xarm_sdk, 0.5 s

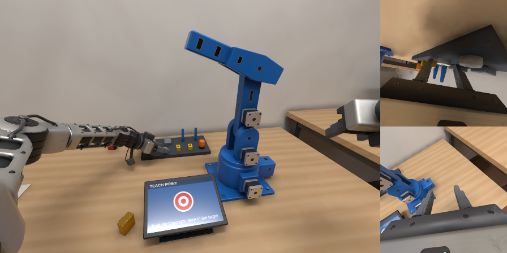R 576 -39 273, 71 25 -66, 35 -94 2, 49. L 573 522 34, 79 -23 -57, 28 96 0, 51. Base. Head 35 25. Camera 115 53 442, 74 52 -42, 57 -82 0
right.set_servo_cartesian([576.4, -39.5, 272.6, 178.0, -48.6, 22.0])
right.set_gripper_position(377)
left.set_servo_cartesian([573.0, 522.1, 34.4, -179.9, 55.4, 164.1])
left.set_gripper_position(391)
base.move(0.0, 0.0, 0.0)
head.move(35.0, 25.0)

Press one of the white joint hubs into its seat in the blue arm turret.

right.set_servo_cartesian([576.5, -39.5, 272.6, 178.0, -48.6, 22.0])
left.set_servo_cartesian([573.1, 522.2, 35.0, -180.0, 55.4, 164.0])
left.set_gripper_position(151)
base.move(0.2, 0.2, 0.0)
